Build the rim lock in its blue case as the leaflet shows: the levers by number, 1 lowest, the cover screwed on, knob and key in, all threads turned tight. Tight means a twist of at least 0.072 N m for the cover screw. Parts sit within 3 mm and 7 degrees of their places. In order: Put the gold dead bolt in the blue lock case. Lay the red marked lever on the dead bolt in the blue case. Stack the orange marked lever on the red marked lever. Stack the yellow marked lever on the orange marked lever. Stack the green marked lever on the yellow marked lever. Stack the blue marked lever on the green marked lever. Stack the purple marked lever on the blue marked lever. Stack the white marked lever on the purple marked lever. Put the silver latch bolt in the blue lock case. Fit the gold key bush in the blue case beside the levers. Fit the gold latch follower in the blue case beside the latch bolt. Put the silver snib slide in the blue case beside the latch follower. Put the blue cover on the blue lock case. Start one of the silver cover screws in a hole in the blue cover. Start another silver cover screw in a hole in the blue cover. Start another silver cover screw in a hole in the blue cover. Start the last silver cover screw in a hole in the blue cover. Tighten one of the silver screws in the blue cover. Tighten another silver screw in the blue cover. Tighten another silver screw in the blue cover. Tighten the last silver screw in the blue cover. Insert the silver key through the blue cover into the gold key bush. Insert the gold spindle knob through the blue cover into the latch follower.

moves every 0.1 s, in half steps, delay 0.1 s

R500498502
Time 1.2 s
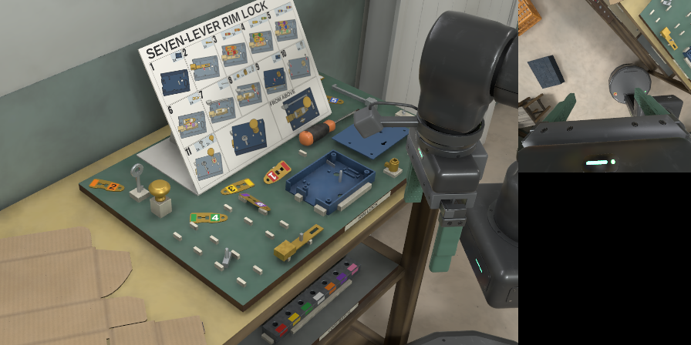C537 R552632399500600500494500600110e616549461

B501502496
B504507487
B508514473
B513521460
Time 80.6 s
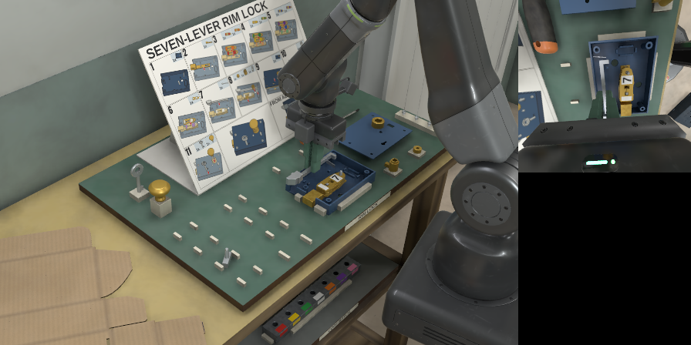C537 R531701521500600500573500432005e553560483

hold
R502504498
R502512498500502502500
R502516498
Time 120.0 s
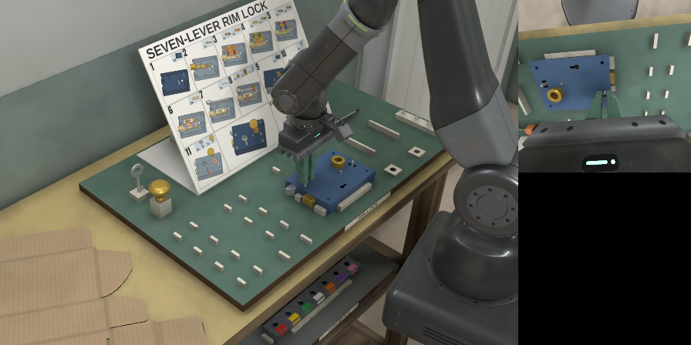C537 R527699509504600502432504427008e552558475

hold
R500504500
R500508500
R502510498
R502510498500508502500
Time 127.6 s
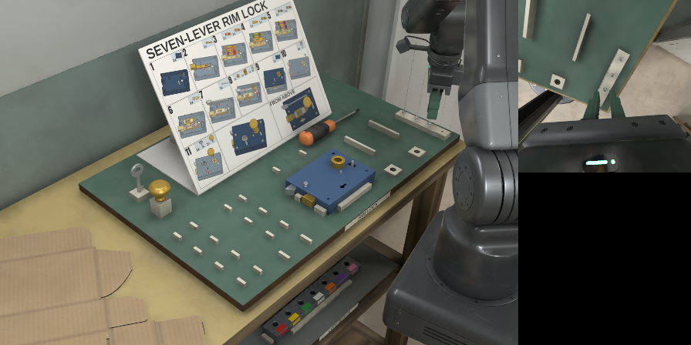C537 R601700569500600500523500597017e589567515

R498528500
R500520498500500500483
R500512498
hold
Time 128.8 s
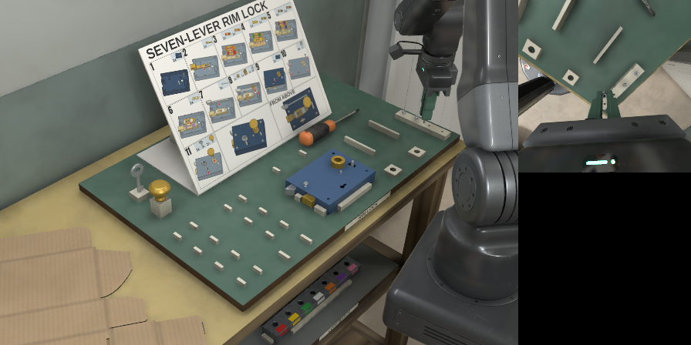C537 R591696558500600500471500596007e585562507

R438494427500404500500
R440496427500404500500
R440496427500404500500
R438496427500404500500
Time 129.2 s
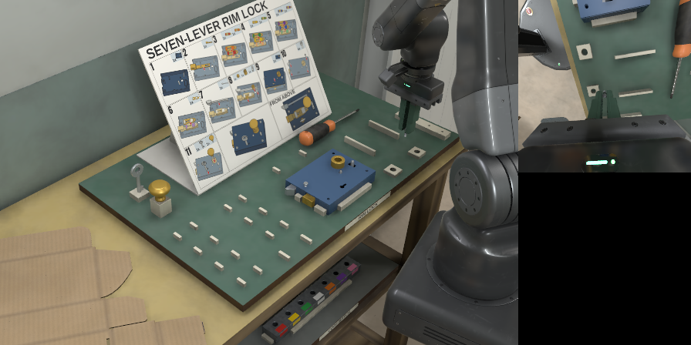C537 R578695543501600501415500553007e579558496

R438496427498404500500
R438496427498404502500
R439500429498406502500
R443502433500412502500
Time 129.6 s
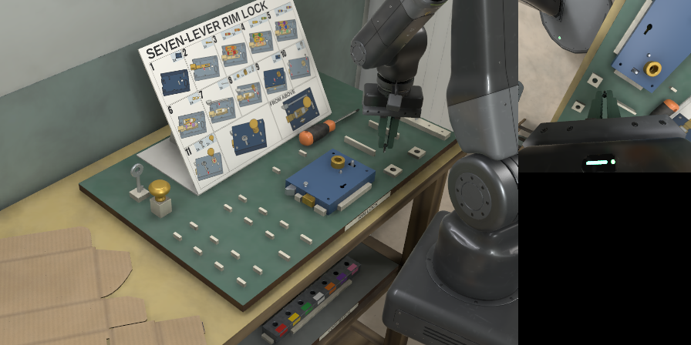C537 R564695528501600501401501484007e573555486

R458508447500432502500
R472512465500454500500
R486508482498478500500
hold
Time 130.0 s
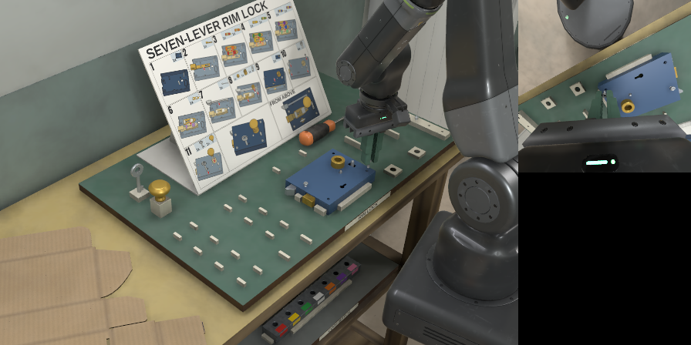C537 R559697522501600501410501456007e569555483

R500500500500500502500
hold
hold
R502504500
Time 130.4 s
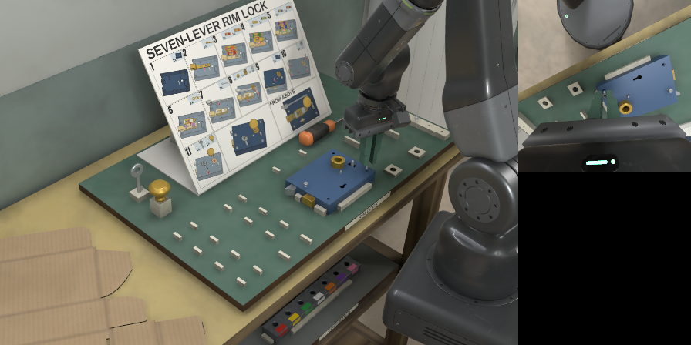C537 R559697522500600500410500456007e569555483

R502508500498500500500
R500508498
R500508498
hold
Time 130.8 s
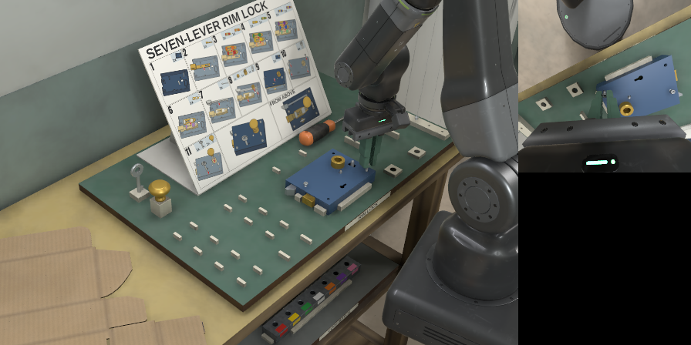C537 R559699522500600499410500456007e567556485

hold
hold
R500504498
R500508498
R500512498
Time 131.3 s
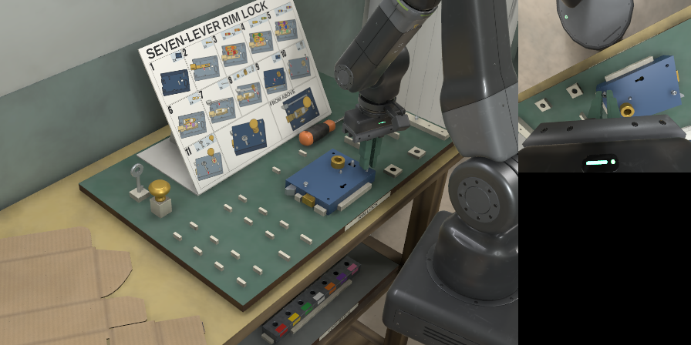C537 R559700522500600500410500456007e567556486

R500510498500508500500
R500506498500550500500
R498502498500594500500
R498502498500616500500
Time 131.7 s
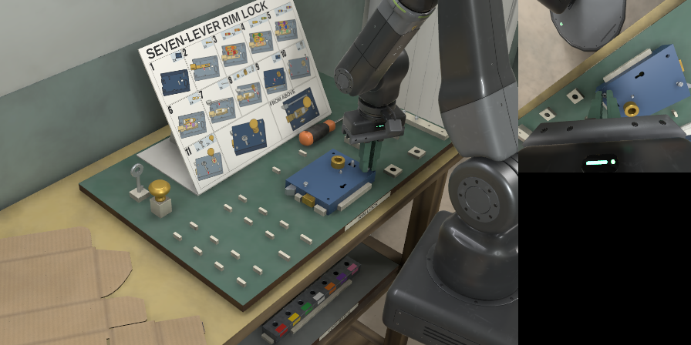C537 R559701522500600500400500501007e566557487

R498502500500620500500
R498502500500620500500
R498502500502620500500
R498502500502620498500
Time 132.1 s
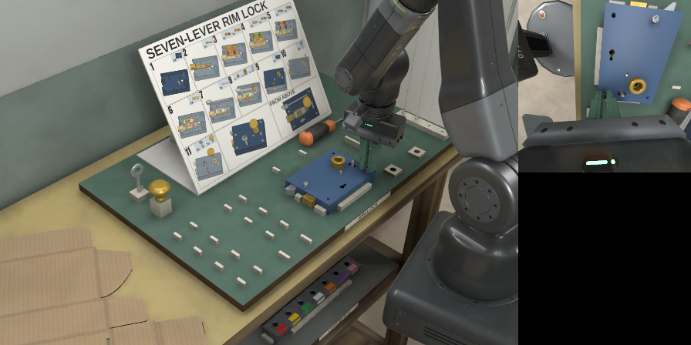C537 R559701522500600500430500571007e566557487

R498502500500620500500
R498502498500622500500
R498502498500622500500
R498502498500620500500
